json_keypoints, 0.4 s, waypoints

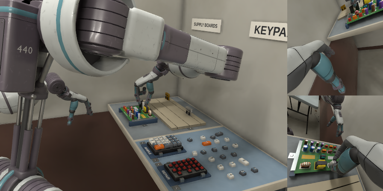R 642 79 71, -1 1 -100, -44 90 1, 6, tips 22 39 153, 24 75 156, 9 55 79. L 425 338 -13, 5 2 -100, -100 2 -5, 119, tips 21 14 152, 30 -130 154, 6 -130 154. Base. Camera -409 -621 528, 79 52 -32, 56 -83 2
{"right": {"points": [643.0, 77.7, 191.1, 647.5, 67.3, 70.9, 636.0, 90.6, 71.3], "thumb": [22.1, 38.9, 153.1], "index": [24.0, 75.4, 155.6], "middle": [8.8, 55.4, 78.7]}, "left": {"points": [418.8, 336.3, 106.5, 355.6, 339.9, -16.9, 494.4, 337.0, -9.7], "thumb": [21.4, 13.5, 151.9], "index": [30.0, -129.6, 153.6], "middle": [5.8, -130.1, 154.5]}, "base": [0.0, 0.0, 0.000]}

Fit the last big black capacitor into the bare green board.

{"right": {"points": [642.9, 77.7, 191.1, 648.1, 66.2, 70.9, 635.5, 91.7, 71.3], "thumb": [21.9, 36.7, 153.2], "index": [24.0, 77.5, 155.7], "middle": [8.8, 54.6, 79.3]}, "left": {"points": [418.9, 336.4, 106.4, 355.7, 339.9, -17.0, 494.5, 337.1, -9.8]}}
